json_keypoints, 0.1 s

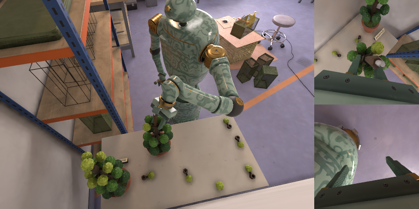R 27 -284 341, 0 1 -100, -1 -100 -1, 110. L 568 306 1050, 46 1 -89, 2 -100 0, 35. Base. Camera 760 583 1715, -33 -45 -83, -76 65 -5
{"right": {"points": [27.3, -285.6, 461.1, 27.8, -219.1, 341.9, 26.5, -349.1, 340.3]}, "left": {"points": [512.5, 305.1, 1156.9, 568.0, 278.8, 1050.2, 567.0, 334.1, 1050.4]}, "base": [0.0, 0.0, 0.000]}

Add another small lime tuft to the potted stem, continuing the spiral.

{"right": {"points": [27.3, -285.7, 461.1, 27.8, -219.2, 342.0, 26.5, -349.2, 340.3]}, "left": {"points": [501.0, 306.8, 1181.1, 556.7, 280.5, 1074.4, 555.7, 335.8, 1074.7]}, "base": [-0.1, -0.2, 0.000]}
